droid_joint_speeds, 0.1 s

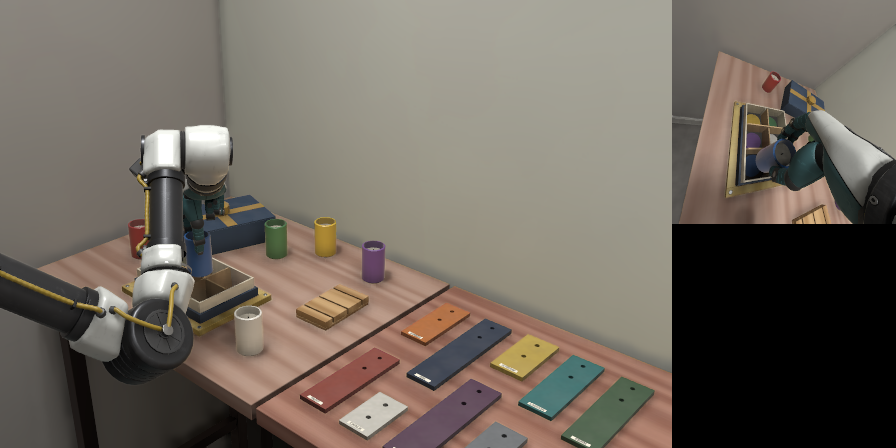R joints 32 44 112 60 -93 -8, 516 -347 147, 0 0 -100, 87 50 0, 38, tips 15 20 124, 23 73 126, 6 73 125, -10 42 56, -22 42 51. Torso joints 249. Base. Camera -662 -854 758, 89 20 -42, 22 -98 0

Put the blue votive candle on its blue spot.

[-0.02, 0.03, -0.01, 0.02, 0.04, -0.01, 0.76, 0.000, 0.000, 0.000, 0.000, 0.000, 0.000, 0.000, 0.000, 0.000, 0.000, 0.000, 0.000, 0.000, 0.000, 0.000, 0.000, 0.000, 0.000, 0.00]
